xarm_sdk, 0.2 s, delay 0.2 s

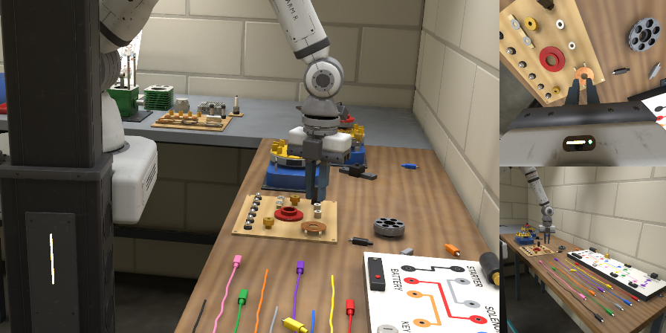R -11 -451 74, 0 0 -100, -47 -88 0, 13. Base. Camera -1195 -299 473, 96 -2 -28, -1 -100 4
arm.set_servo_cartesian([-11.2, -450.5, 74.4, 179.9, -0.1, -28.0])
arm.set_gripper_position(98)
base.move(0.0, 0.0, 0.0)

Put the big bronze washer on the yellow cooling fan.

arm.set_servo_cartesian([-19.7, -449.8, 67.7, 179.7, 0.1, -27.5])
base.move(-0.2, 0.0, 0.0)
